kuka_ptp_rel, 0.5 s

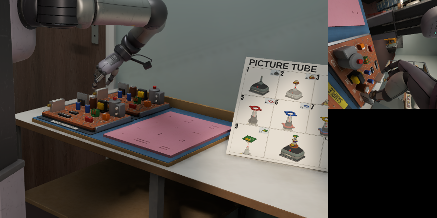R joints 86 38 70 73 -39 -74 -152, 489 -76 126, 21 46 -86, -93 36 -4, 36, tips 10 6 104, 12 73 105, 5 37 56, -9 34 51. Torso joints 812. Base. Camera -1056 -799 550, 91 30 -28, 32 -95 3

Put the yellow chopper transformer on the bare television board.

PTP_REL {A1 3.64, A2 5.91, A3 0.66, A4 14.29, A5 -2.19, A6 3.91, A7 7.85}
GRIP(41.3)
SET_thumb({thumb_x 1.1, thumb_y 0.7, thumb_z 0.2})
SET_middle({middle_x 0.0, middle_y -1.0, middle_z 5.2})
SET_ring({ring_x 0.0, ring_y 0.1, ring_z 2.1})
